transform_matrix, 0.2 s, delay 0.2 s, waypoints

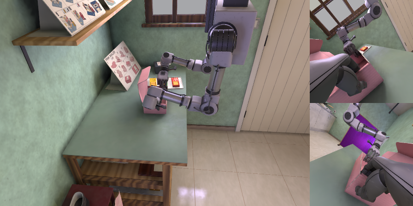R 376 -139 856, -3 30 -95, -9 95 30, 16, tips 16 32 123, 22 63 125, 5 64 125, -11 41 62, -27 38 56. L 367 83 851, 2 -31 -95, -4 95 -31, 4, tips 15 -37 124, 21 -56 126, 5 -55 125, -11 -54 122, -30 -56 109. Base. Camera 86 1116 1653, 23 -78 -58, -97 -26 -4
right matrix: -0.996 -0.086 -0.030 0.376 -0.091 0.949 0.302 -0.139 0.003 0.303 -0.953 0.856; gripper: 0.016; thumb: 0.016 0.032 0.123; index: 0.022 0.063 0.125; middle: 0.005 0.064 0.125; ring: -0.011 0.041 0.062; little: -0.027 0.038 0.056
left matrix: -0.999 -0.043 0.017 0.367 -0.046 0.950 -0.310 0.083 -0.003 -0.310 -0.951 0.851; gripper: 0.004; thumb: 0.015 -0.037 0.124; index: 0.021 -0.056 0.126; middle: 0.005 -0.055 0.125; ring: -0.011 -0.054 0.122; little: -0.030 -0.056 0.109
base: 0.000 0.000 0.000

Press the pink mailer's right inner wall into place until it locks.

right matrix: -0.996 -0.080 -0.048 0.377 -0.093 0.879 0.468 -0.141 0.005 0.470 -0.883 0.857; gripper: 0.000; thumb: 0.016 0.044 0.120; index: 0.021 0.054 0.123; middle: 0.005 0.054 0.122; ring: -0.011 0.041 0.060; little: -0.027 0.039 0.055
left matrix: -0.999 -0.045 0.016 0.366 -0.048 0.949 -0.312 0.083 -0.001 -0.312 -0.950 0.850; gripper: 0.000; thumb: 0.019 -0.068 0.109; index: 0.019 -0.035 0.116; middle: 0.005 -0.045 0.120; ring: -0.011 -0.050 0.120; little: -0.032 -0.055 0.109
